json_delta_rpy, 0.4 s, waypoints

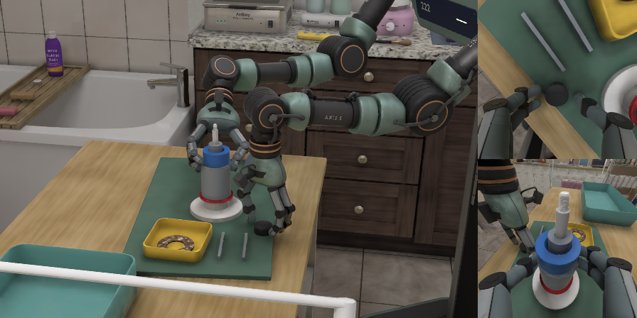R 657 45 115, 31 81 -50, 95 -31 9, 50, tips 0 -34 144, 12 31 145, -12 35 146. L 598 162 31, 0 1 -100, 44 -90 -1, 49, tips 0 34 145, 12 -32 146, -12 -33 147. Base. Camera 1071 1344 757, -30 -85 -42, -94 34 0

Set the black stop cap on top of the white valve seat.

{"right": {"position": {"x": -2.2, "y": 1.1, "z": -29.3}, "rotation": {"roll": -1.5, "pitch": 2.4, "yaw": -0.1}, "grip": 0.28, "thumb": {"thumb_x": 0.0, "thumb_y": 32.9, "thumb_z": -11.4}, "index": {"index_x": 0.0, "index_y": -25.2, "index_z": -6.1}, "middle": {"middle_x": 0.0, "middle_y": -27.5, "middle_z": -7.6}}, "left": {"position": {"x": 7.3, "y": 1.5, "z": -5.2}, "rotation": {"roll": -0.1, "pitch": 0.3, "yaw": 0.0}, "thumb": {"thumb_x": 0.0, "thumb_y": 0.3, "thumb_z": 0.0}, "index": {"index_x": 0.0, "index_y": -0.2, "index_z": -0.4}, "middle": {"middle_x": 0.0, "middle_y": -0.8, "middle_z": -0.4}}, "base": {"forward": 0.1, "left": 0.1, "turn_left": 0.0}}
